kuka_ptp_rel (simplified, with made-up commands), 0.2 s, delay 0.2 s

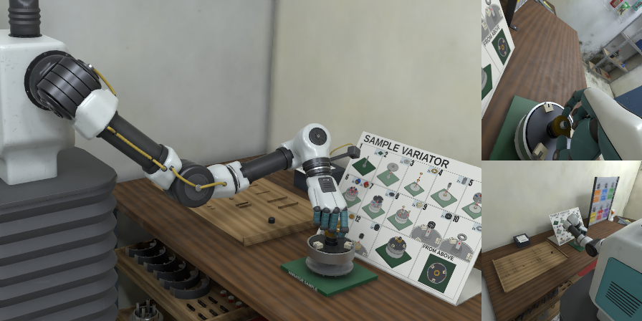R joints 42 11 60 -31 -107 93, 520 -436 98, 0 -2 -100, -32 -95 2, 16, tips 12 25 106, 19 68 108, 7 45 63, -10 42 57, -22 42 51. Torso joints 398. Base. Camera -520 -1461 761, 57 76 -32, 81 -59 4

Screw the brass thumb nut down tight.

PTP_REL {A1 -3.05, A2 0.45, A3 5.45, A4 0.55, A5 2.59, A6 -7.14}
GRIP(22.8)
SET_thumb({thumb_x -1.3, thumb_y -3.3, thumb_z 0.9})
SET_index({index_x -1.0, index_y 3.8, index_z 0.2})
